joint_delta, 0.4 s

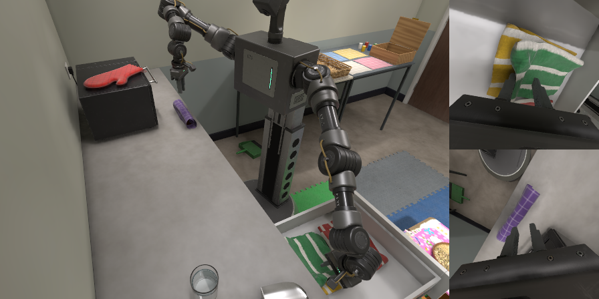R joints 134 53 -123 142 -72 18 50, 357 -331 1112, 0 0 -100, 82 57 0, 24. L joints 68 52 -140 22 -45 70 -108, 408 682 826, -8 -36 -93, -21 -91 37, 35. Torso joints 805. Camera 977 815 1739, -48 -61 -63, -78 62 0

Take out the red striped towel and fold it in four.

L516508510513472470477500
